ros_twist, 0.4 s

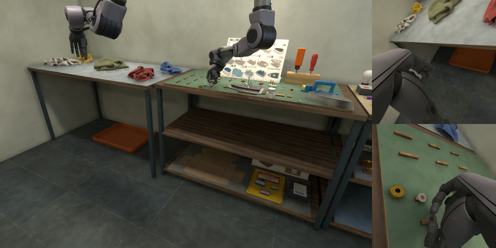R 348 -256 810, 0 1 -100, 99 -12 0, 5, tips 15 31 109, 22 57 110, 5 44 68, -11 40 60, -27 38 55. L 592 425 985, 0 0 -100, -100 0 0, 96, tips 15 12 123, 26 -105 124, 5 -106 125, -16 -106 122, -40 -102 103. Base. Camera -704 487 1141, 80 -42 -43, -47 -88 1

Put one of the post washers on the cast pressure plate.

right_twist: {linear: {x: -0.001, y: 0.000, z: 0.026}, angular: {x: 0.00, y: 0.00, z: 0.00}}
right_gripper: {position: 0.000}
right_thumb: {thumb_x: 0.000, thumb_y: 0.000, thumb_z: 0.000}
right_index: {index_x: 0.000, index_y: 0.000, index_z: 0.000}
right_middle: {middle_x: 0.000, middle_y: 0.000, middle_z: -0.005}
right_ring: {ring_x: 0.000, ring_y: 0.003, ring_z: -0.005}
right_little: {little_x: 0.000, little_y: 0.001, little_z: -0.006}
left_twist: {linear: {x: 0.000, y: 0.000, z: 0.000}, angular: {x: 0.00, y: 0.00, z: 0.00}}
left_gripper: {position: 0.096}
left_thumb: {thumb_x: 0.000, thumb_y: 0.000, thumb_z: 0.000}
left_index: {index_x: 0.000, index_y: 0.000, index_z: 0.000}
left_middle: {middle_x: 0.000, middle_y: 0.000, middle_z: 0.000}
left_ring: {ring_x: 0.000, ring_y: 0.000, ring_z: 0.000}
left_little: {little_x: 0.000, little_y: 0.000, little_z: 0.000}
cmd_vel: {linear: {x: 0.000, y: 0.000}, angular: {z: 0.000}}
